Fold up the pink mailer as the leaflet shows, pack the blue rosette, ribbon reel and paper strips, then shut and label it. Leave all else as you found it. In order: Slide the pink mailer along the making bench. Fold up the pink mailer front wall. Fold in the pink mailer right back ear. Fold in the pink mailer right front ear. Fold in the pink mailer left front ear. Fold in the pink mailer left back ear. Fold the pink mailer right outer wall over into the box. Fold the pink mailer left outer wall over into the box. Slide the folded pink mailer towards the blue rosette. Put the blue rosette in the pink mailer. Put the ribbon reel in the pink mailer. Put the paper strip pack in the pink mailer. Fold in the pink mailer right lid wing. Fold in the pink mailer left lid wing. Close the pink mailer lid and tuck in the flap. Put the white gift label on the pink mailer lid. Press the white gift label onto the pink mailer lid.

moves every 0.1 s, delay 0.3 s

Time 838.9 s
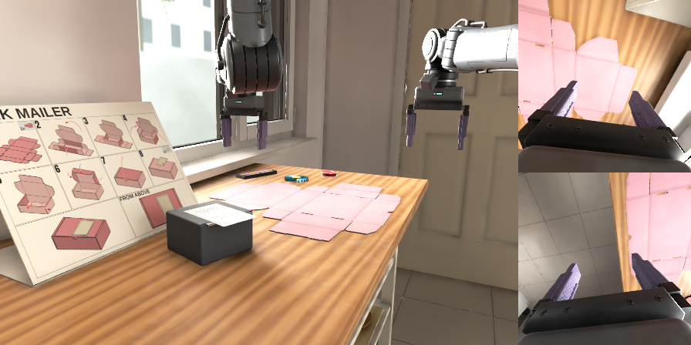C512 R601534477500600500412500547094e602487387 L493540516500600500412500547094e499491428

hold
B500499502
B501496507
B503491514
B504487521
B505483527
B507479534
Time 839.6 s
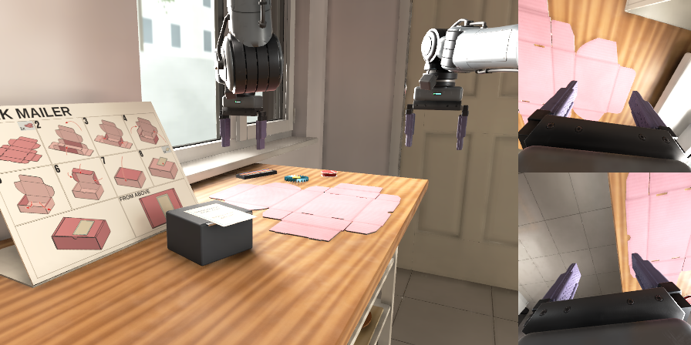C512 R601534477500600500411500546094e602487387 L492539515500600500411500546094e500491428

B508475540
B509471546
B510468552
B512465557
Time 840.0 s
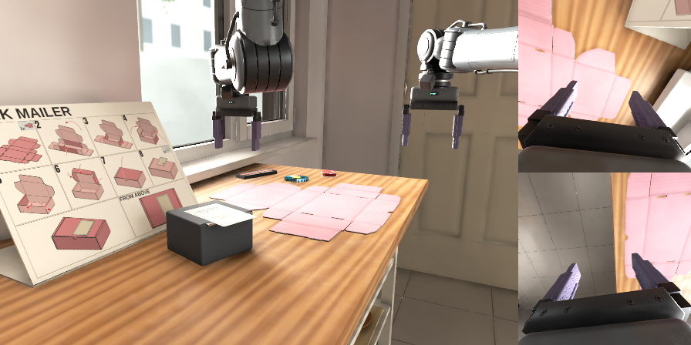C512 R600534481500600500407500537094e609487390 L488539508500600500407500537094e503491423

B513463562
B514460566
B515457570
B516455573
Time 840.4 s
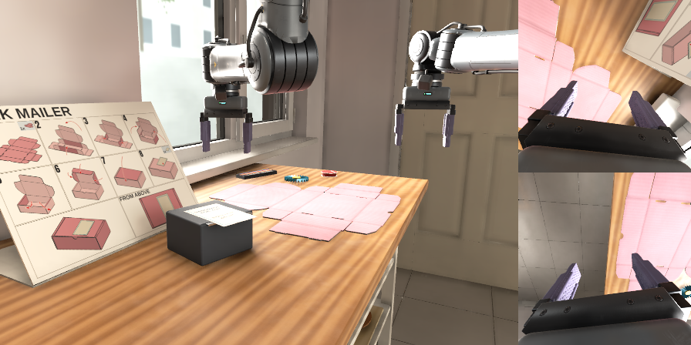C512 R597534486500600500402500522094e620487398 L482540495500600500402500522094e511491413

B517453577
B518452579
B518451581
B518450582
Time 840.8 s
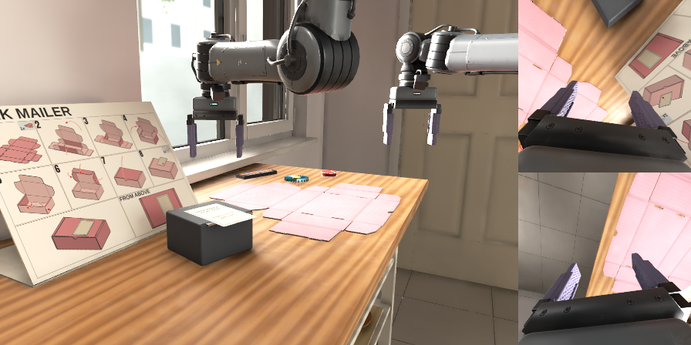C512 R592534493500600500400500500094e634487412 L478540477500600500400500500094e524491403

B518450583
B518450583
B518450582
B518450581
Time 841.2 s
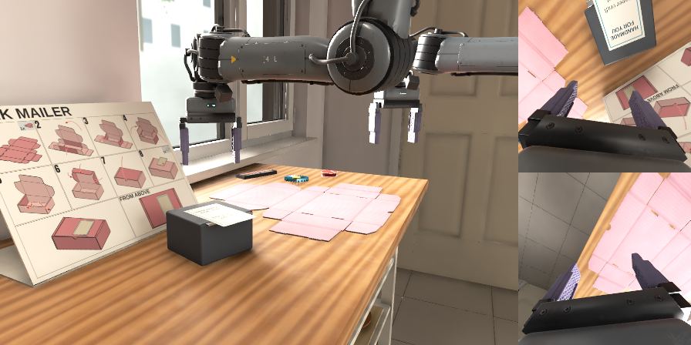C512 R585534499500600500403500475094e645487431 L478540455500600500403500475094e540491396

B518452580
B517453577
B516455575
B516457571
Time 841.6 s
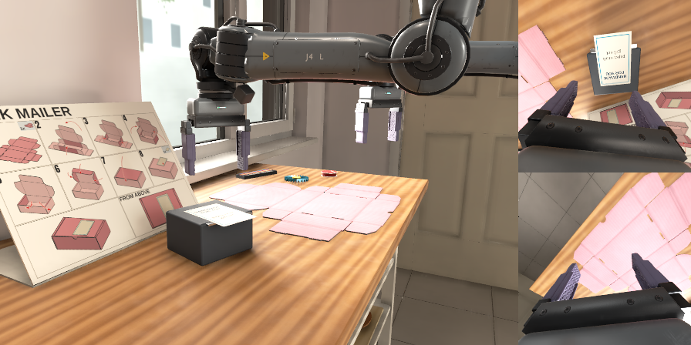C512 R576534504500600500413500451094e651487453 L484540434500600500413500451094e559491392

B515459568
B513461563
B512464559
B511467554
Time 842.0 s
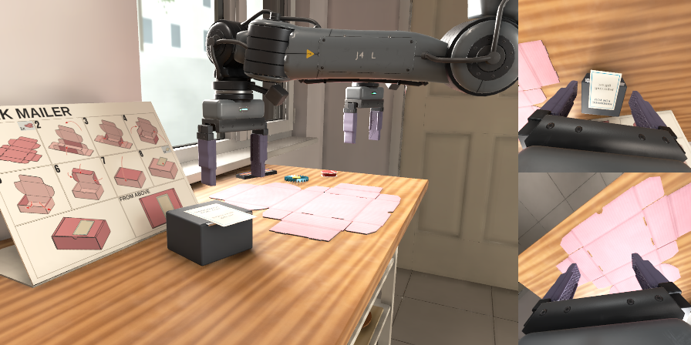C512 R567534505500600500426500433094e652487473 L493540417500600500426500433094e576491393

B510470548
B508474542
B507478536
B506482530
